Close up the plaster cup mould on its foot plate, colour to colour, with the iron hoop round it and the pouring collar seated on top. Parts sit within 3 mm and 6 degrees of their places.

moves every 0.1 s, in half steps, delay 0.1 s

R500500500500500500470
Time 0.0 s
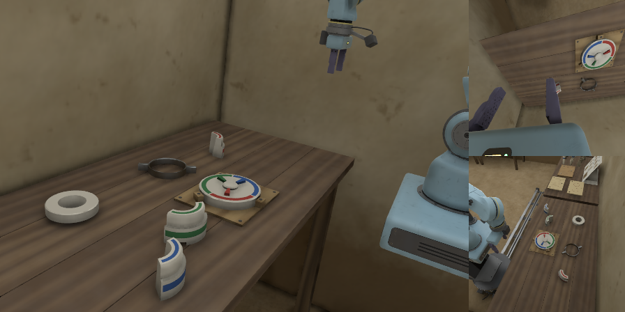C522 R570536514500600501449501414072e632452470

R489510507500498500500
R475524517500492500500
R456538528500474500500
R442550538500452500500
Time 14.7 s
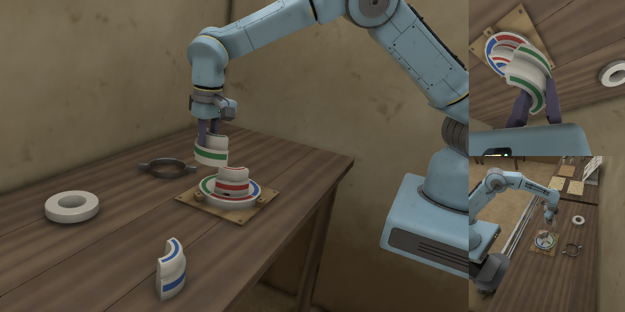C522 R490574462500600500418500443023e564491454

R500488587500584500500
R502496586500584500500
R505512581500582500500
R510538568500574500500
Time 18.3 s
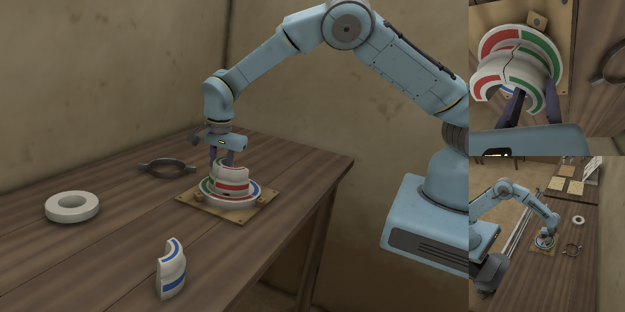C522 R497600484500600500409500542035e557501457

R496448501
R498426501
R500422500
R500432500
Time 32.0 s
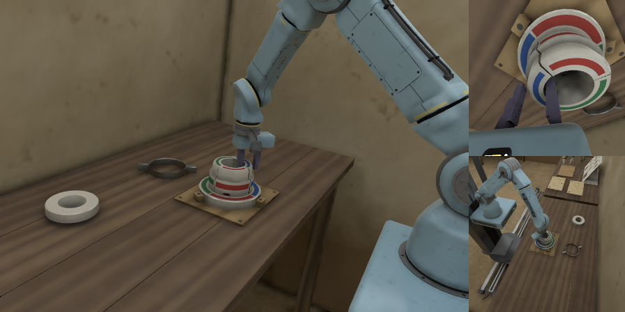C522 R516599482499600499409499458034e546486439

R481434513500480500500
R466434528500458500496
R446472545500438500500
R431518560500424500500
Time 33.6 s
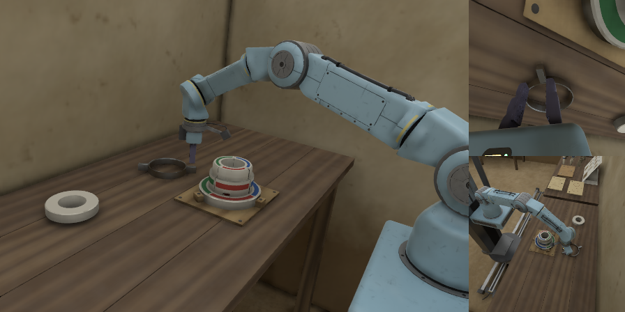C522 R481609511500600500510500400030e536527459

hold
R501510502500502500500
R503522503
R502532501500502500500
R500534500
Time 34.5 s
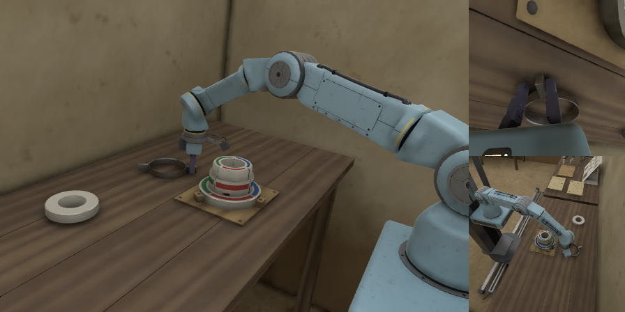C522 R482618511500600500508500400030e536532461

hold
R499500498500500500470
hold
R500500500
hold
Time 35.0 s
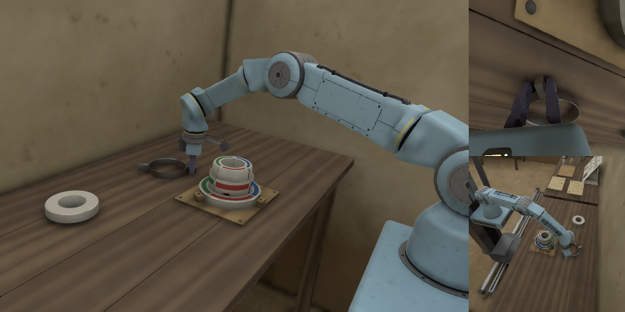C522 R482618511500600500508500400019e535532460

hold
hold
hold
hold
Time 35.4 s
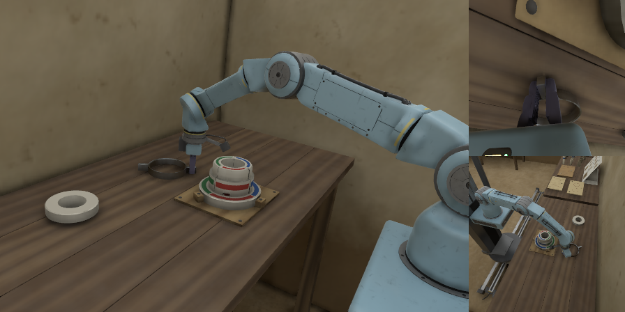C522 R482618511500600500508500400011e535532461

R502476499
R501450498500496500500
R505416497501480502500
R514398492501460502500
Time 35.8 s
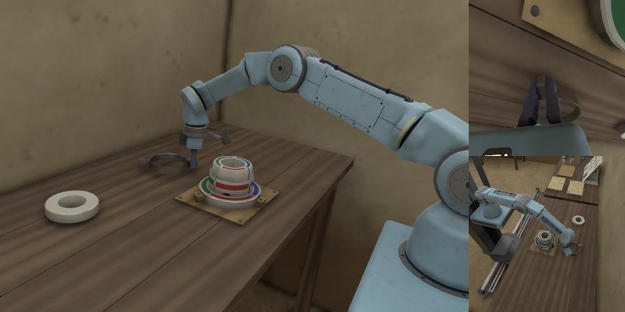C522 R482609511501600500515500401011e537525459

R534394487501446502500
R552402478501440502500
R570426469499440502500
R585450461498440501500
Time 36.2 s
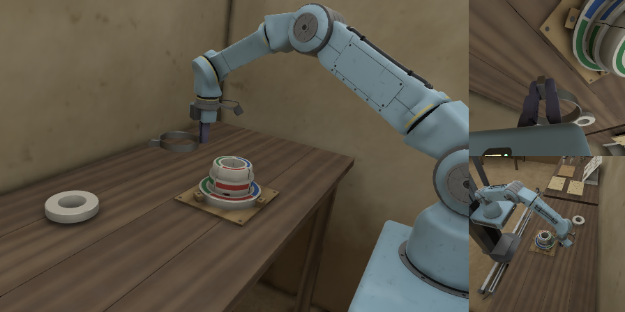C522 R493589506500600500555500417011e548503457

R596474456500440500500
R595488454501442502500
R587496460498458501500
R570502469498476501500
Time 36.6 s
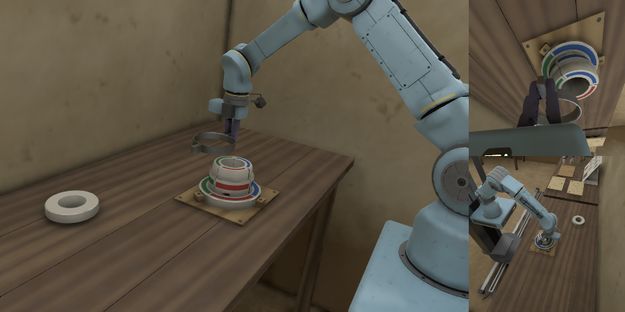C522 R513585497500600501584500445011e564487454

R546508478498488501500
R526512487
R511510495
hold
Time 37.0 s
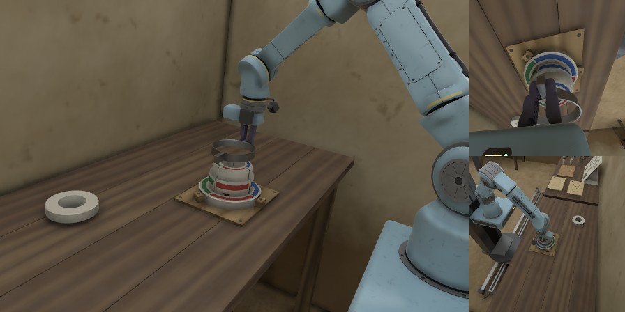C522 R520587494500600500587500450011e568484454

hold
hold
R500506500499500502500
R500512500
R501516502
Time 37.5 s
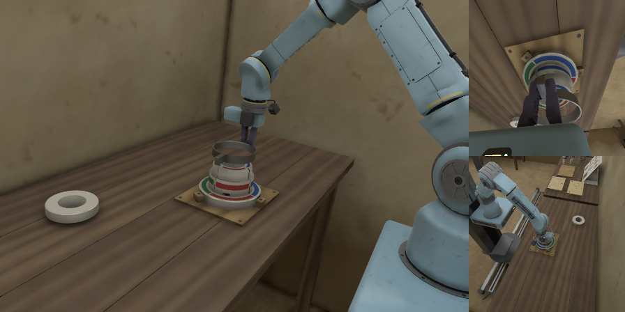C522 R520589494500600500587500450011e568485455

R501516502498500501500
R500516500
R500516500
R499520498
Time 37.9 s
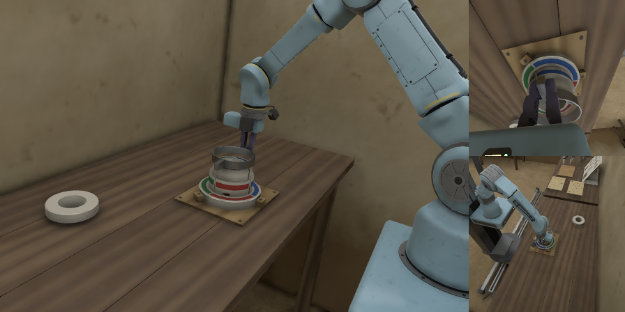C522 R520593494500600500587500450011e567487456

R500524500
R500524500
R500524500
R500520500
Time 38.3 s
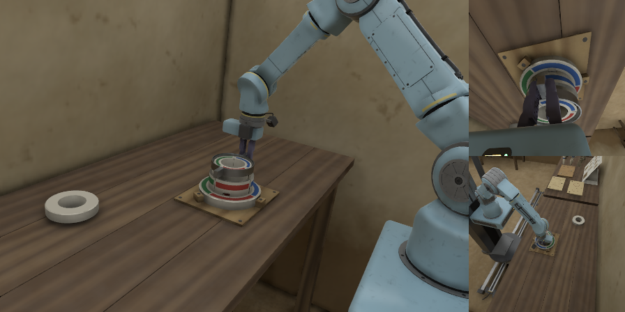C522 R520599494500600500587500450011e565490458

R500512500
R499504498
hold
R500500500
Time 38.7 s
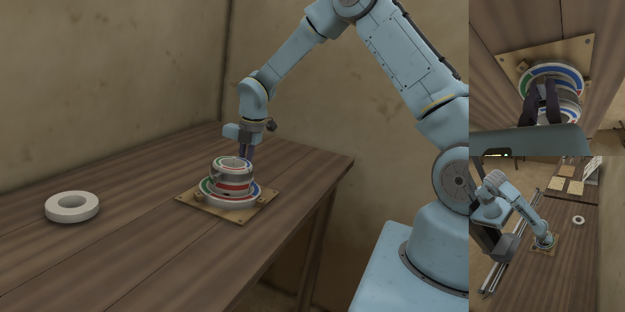C522 R520600494500600500587500450011e565491459

hold
R500500500500500500511
hold
hold
hold
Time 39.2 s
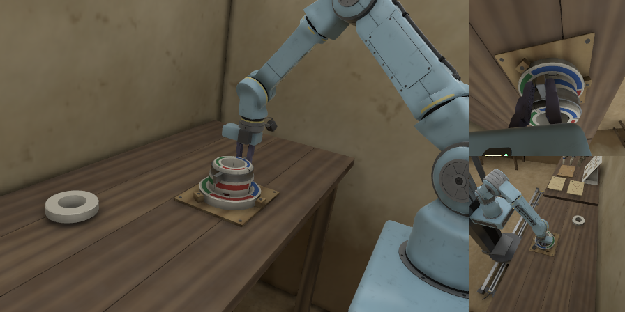C522 R520600494500600500587500450023e565491459

hold
hold
R504476499
R501452496
R474440480
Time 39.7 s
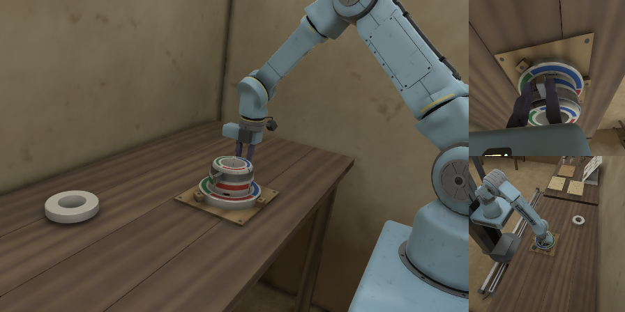C522 R520599494500600500587500450022e566490458

R440444462500498500528
R411470445500494500500
R398498436500490500500
R393518433500488500500
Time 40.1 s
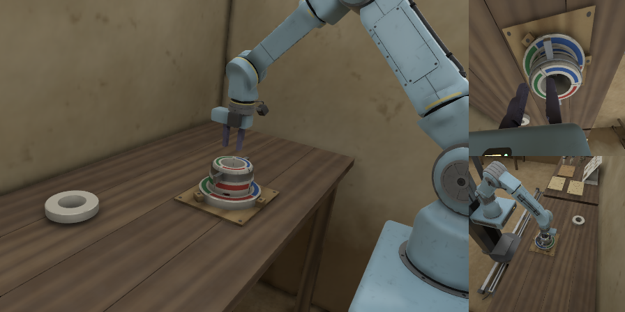C522 R506588485499600500588500453042e558486450

R393522433500490500500
R393524433500490500500
R393524433500488500500
R393524433500488500500
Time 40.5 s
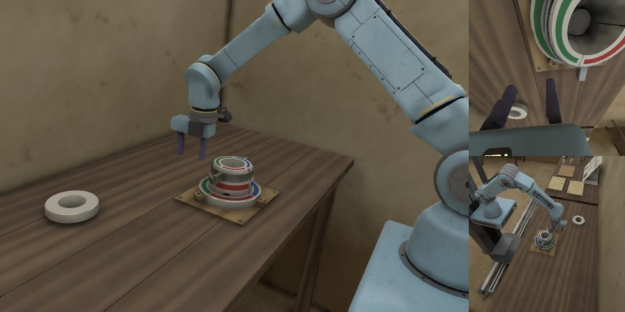C522 R482593470500600500592500460050e542495444

R391524434500490500500
R391524434500490500500
R393524433501488502500
R398524434501490502500
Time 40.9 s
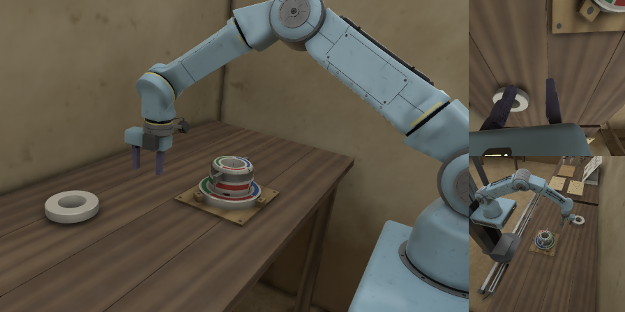C522 R459598455500600500595500468050e525509435

R403524439500492500500
R416524448500494500500
R431524456
R455520472501498502500
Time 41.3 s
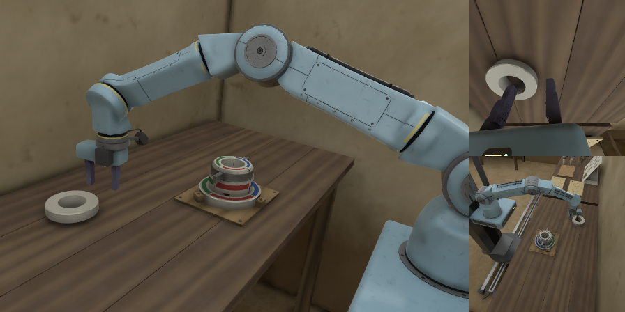C522 R441603443500600500596500473050e515523427

R476520486
R491510496
hold
R500500500
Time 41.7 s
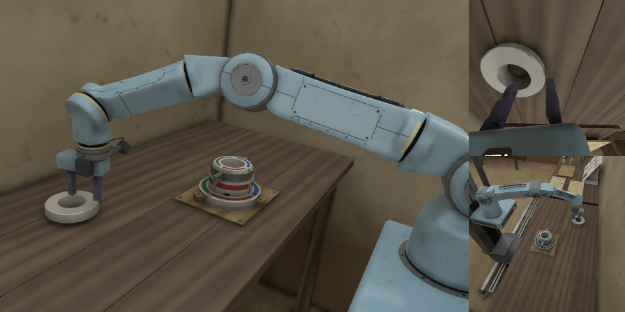C522 R434606439500600500597500474050e511532423

hold
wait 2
R499504504
R498510507
R500520506
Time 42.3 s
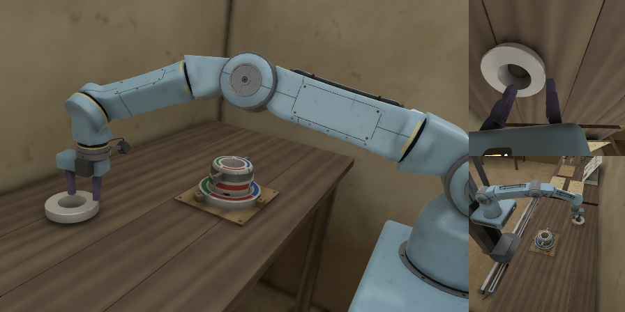C522 R434607439500600500597500474050e511532423

R499526502
R499532502
R500536500
R500528500
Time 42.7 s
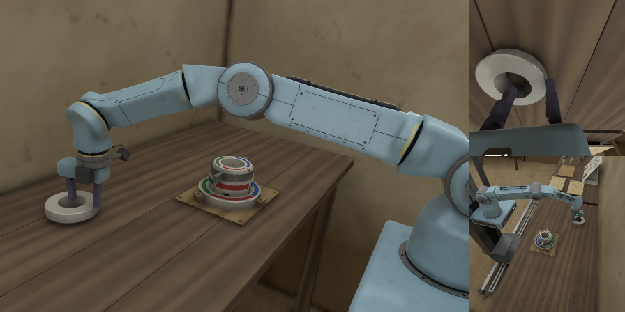C522 R434613440500600500597500474050e510538423

R500518500
R500508500
hold
hold
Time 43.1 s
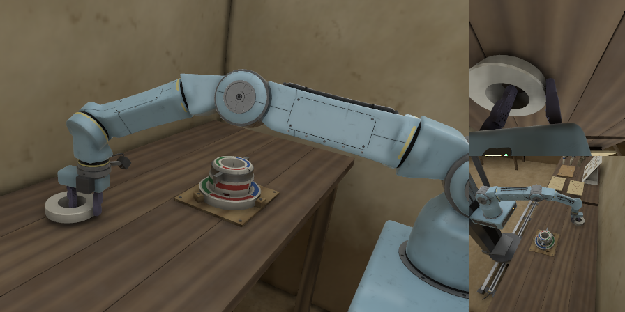C522 R434617440500600500597500474050e510540423

R500500500499500498460
R500500500499500498460
R500500500500500500460
R500500500500500500460
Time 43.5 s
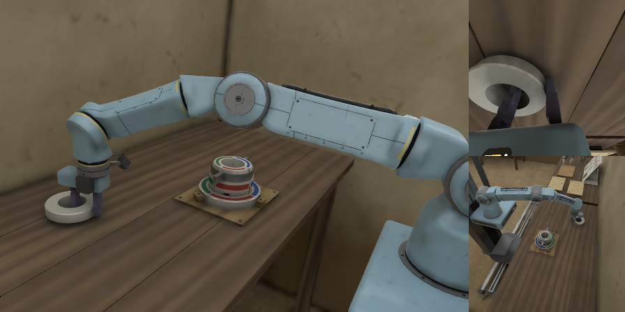C522 R434617440500600500597500474033e509540423

R500500500500500500467
R500502500
hold
hold
